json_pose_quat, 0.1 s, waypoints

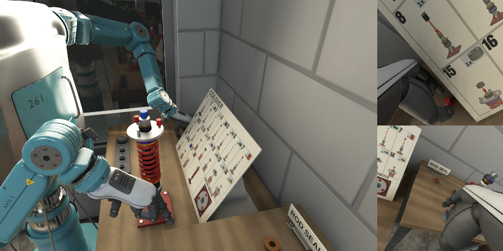R 439 -220 920, 0 14 -99, 100 -4 0, 72, tips 15 -12 123, 16 105 124, 6 44 74. L 446 368 727, 0 0 -100, -88 -47 0, 16, tips 15 -25 124, 15 -69 126, 6 -43 74. Base. Camera 573 -535 1329, -10 85 -51, 99 12 0
{"right": {"position": [0.439, -0.220, 0.920], "rotation": [0.048, -0.721, -0.690, -0.049], "gripper": 0.072, "thumb": [0.015, -0.012, 0.123], "index": [0.016, 0.105, 0.124], "middle": [0.006, 0.044, 0.074]}, "left": {"position": [0.446, 0.368, 0.727], "rotation": [0.001, 0.857, -0.515, -0.001], "gripper": 0.016, "thumb": [0.015, -0.025, 0.124], "index": [0.015, -0.069, 0.126], "middle": [0.006, -0.043, 0.074]}, "base": [0.000, 0.000, 0.000]}

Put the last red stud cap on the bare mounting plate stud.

{"right": {"position": [0.440, -0.220, 0.920], "gripper": 0.071, "index": [0.016, 0.106, 0.124]}, "left": {"position": [0.445, 0.368, 0.716], "rotation": [0.001, 0.858, -0.514, 0.000], "gripper": 0.017, "index": [0.016, -0.070, 0.126], "middle": [0.006, -0.043, 0.075]}}
